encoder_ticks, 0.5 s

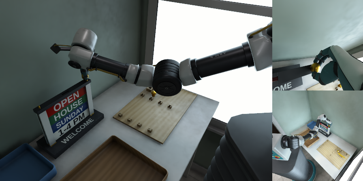R joints 50 21 54 -20 -89 63, 571 -523 256, 0 0 -100, 18 -98 0, 21, tips 13 28 124, 24 65 125, 6 64 125, -9 40 59, -21 40 53. Torso joints 456. Base. Camera 438 218 698, -11 -81 -58, -99 11 3
2612,2287,2660,1823,1040,2767,21,13,28,124,24,65,125,6,64,125,-9,40,59,-21,40,53,456,0,0,2048

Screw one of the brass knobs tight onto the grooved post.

2688,2263,2522,1756,1010,2913,9,16,35,123,23,62,124,7,62,124,-10,42,57,-21,40,52,456,0,0,2048
